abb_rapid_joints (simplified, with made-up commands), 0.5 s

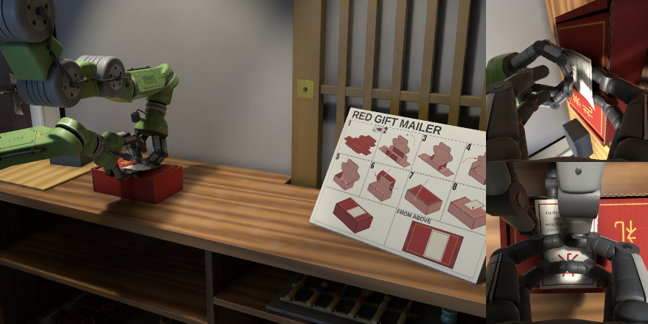R joints -8 28 45 13 63 -146 -23, 514 -120 77, -44 0 -90, 0 100 0, 0, tips 18 -9 130, 18 5 130, -18 6 128, -18 -6 128. L joints -62 -9 25 84 -32 -84 81, 473 -124 112, 89 0 -45, -45 17 -88, 50, tips 18 35 144, 18 -30 146, -18 -30 146, -18 42 145. Torso joints 757. Base. Camera -675 -1100 572, 83 46 -31, 48 -88 -2
T_ROB_R: MoveAbsJ [-8.1,28.2,44.7,12.9,62.7,-146.3,-22.7], v10, fine, tool0;
T_ROB_R: g_MoveTo 0.0;
T_ROB_R: Set_thumb [18.2,-8.6,130.0];
T_ROB_R: Set_index [18.4,4.8,129.6];
T_ROB_R: Set_middle [-18.4,5.6,128.5];
T_ROB_R: Set_ring [-18.4,-6.4,128.4];
T_ROB_L: MoveAbsJ [-62.0,-8.9,25.2,84.3,-32.0,-84.0,81.3], v10, fine, tool0;
T_ROB_L: g_MoveTo 49.5;
T_ROB_L: Set_thumb [18.2,35.2,144.1];
T_ROB_L: Set_index [18.4,-30.3,146.5];
T_ROB_L: Set_middle [-18.4,-30.0,146.4];
T_ROB_L: Set_ring [-18.4,41.5,145.1];
Set_torso [756.5];
Set_base [0.0,0.0,0.0];

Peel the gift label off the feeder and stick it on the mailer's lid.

T_ROB_R: MoveAbsJ [-8.0,30.2,41.1,12.6,62.2,-145.4,-23.4], v30, fine, tool0;
T_ROB_R: g_MoveTo 0.1;
T_ROB_R: Set_thumb [18.2,-5.5,128.0];
T_ROB_R: Set_index [18.4,0.2,126.5];
T_ROB_R: Set_middle [-18.4,0.4,127.1];
T_ROB_R: Set_ring [-18.4,-0.7,127.1];
T_ROB_L: MoveAbsJ [-62.3,-9.4,25.5,84.7,-31.2,-85.0,80.9], v20, fine, tool0;
T_ROB_L: g_MoveTo 44.5;
T_ROB_L: Set_thumb [18.2,30.9,146.1];
T_ROB_L: Set_index [18.4,-31.2,146.3];
T_ROB_L: Set_middle [-18.4,-31.0,146.3];
T_ROB_L: Set_ring [-18.4,30.6,147.0];
Set_torso [755.5];
Set_base [-0.2,-0.1,0.0];
